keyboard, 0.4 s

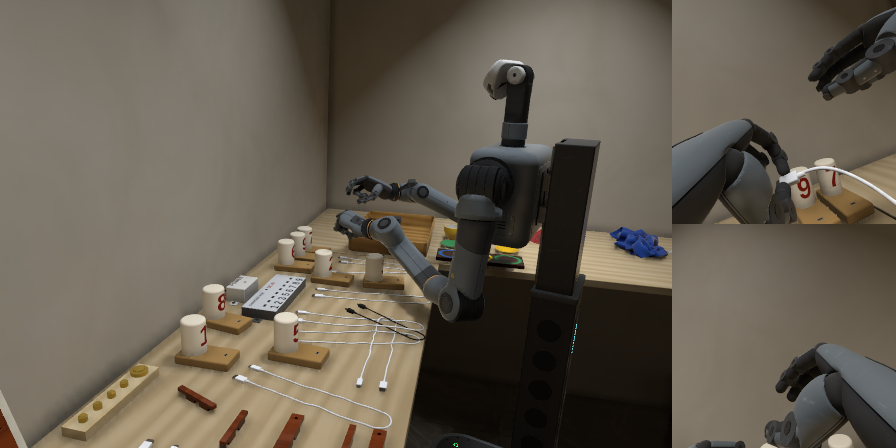R 76 354 1692, -73 36 -58, -67 -57 48, 34, tips 17 22 123, 26 72 124, 6 72 124, -13 40 67. L 34 460 1621, -36 64 68, 73 65 -23, 1, tips 17 -33 107, 25 -56 109, 6 -45 64, -13 -42 57. Base. Camera 607, 1 26 97, 100 -3 0

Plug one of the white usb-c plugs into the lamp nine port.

R> d8 f25 s42 L> d14 r34 s11 i12 q9 j1 index 0 1 0 ring 0 -1 -1
